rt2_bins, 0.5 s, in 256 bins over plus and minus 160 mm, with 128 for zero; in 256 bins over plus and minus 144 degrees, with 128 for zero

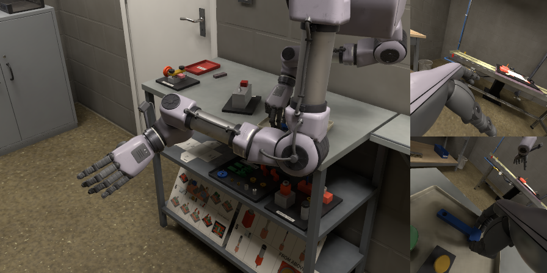R 256 -283 19, 0 0 -100, 16 99 0, 28, tips 15 24 124, 22 67 125, 5 67 125, -11 40 61, -27 38 55. L 492 391 176, 81 27 -51, 24 -96 -12, 96, tips 15 12 123, 26 -105 124, 5 -106 125, -16 -106 122, -40 -102 103. Base. Camera -154 1020 734, 42 -76 -49, -89 -46 -4

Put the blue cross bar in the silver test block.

0 141 111 153 126 125 123 222 128 128 128 128 128 128 128 128 128 128 129 126 128 129 126 128 128 128 128 128 128 0 128 128 128 128 128 128 128 128 128 128 128 128 128 128 128 128 128 128
